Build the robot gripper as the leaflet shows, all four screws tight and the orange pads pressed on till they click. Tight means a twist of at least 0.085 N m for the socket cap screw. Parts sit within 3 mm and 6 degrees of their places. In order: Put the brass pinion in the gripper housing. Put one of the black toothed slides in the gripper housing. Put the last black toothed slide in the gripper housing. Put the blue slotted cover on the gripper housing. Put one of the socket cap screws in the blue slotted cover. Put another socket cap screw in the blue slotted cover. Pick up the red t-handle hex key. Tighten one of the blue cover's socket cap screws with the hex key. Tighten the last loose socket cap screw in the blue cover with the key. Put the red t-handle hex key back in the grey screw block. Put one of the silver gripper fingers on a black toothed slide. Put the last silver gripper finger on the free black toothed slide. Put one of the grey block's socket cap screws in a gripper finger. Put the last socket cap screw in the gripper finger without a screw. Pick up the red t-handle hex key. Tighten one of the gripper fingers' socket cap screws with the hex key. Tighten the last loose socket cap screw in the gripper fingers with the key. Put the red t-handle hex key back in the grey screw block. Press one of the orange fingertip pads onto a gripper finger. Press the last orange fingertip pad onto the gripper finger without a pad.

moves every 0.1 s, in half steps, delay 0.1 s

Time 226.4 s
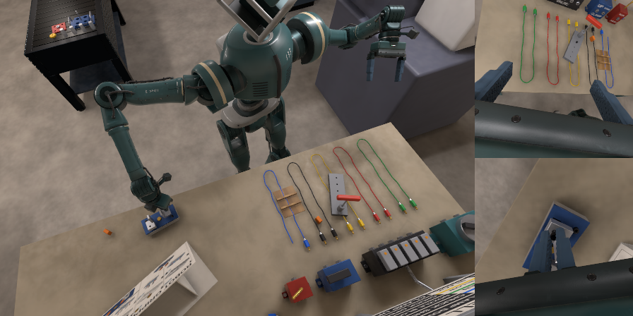C560 R413744332501600500594499466008e392647391 L624680426495568426404477485110e615699515

R500512500
R500510500
R500500500
hold
hold
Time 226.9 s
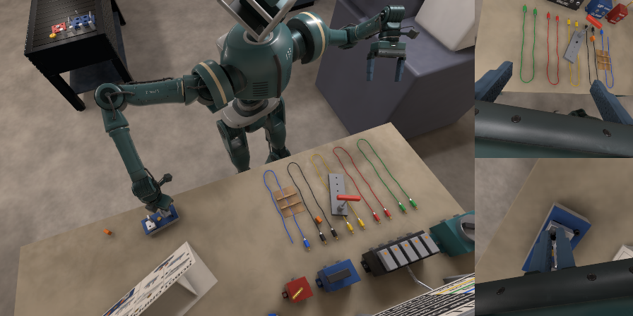C560 R413746332500600500594500466008e392647390 L624680426495567426404477485110e615699515

hold
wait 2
R500500500500500500514
R500500500500500500508
hold
hold
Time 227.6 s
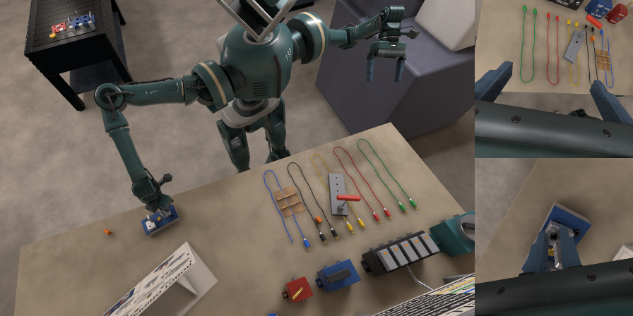C560 R413746332501600500594500466018e392647390 L624680426495568426404477485110e615699515

hold
hold
R500476500
R502452500498502500500
R513432501500506498500
R532432503500512498500
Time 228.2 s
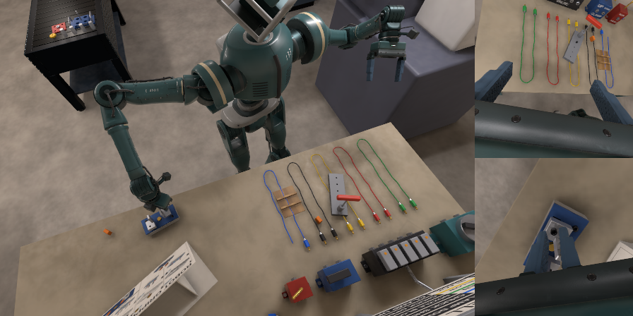C560 R413742332501600500594500466016e392646392 L624680426495568426404477485110e615699515

R567456504501524496500
R598488507501536494504
R615508507501544494500e503522462
R617512506501546494500
R616510504500544492500
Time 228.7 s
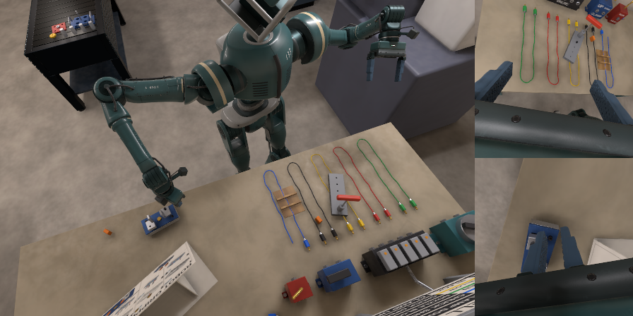C560 R432732333504600499583496444020e392645391 L624680426495568426404477485110e615699515

R617510506500544492500
R617510506500546492500
R615510507500546492500
R615510507500546492503
R617510506500544492500
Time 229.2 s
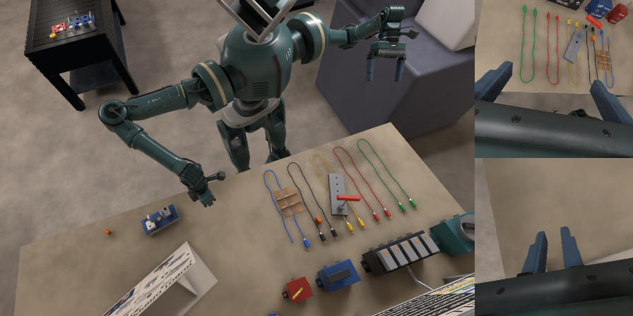C560 R459735335509600497557493418020e396655375 L624680426495568426404477485110e615699515

R616510504500544492497
R617510506500546492500
R615510507501546494500
R614510505501546494500e585560428
R614510505500546492500e593556436
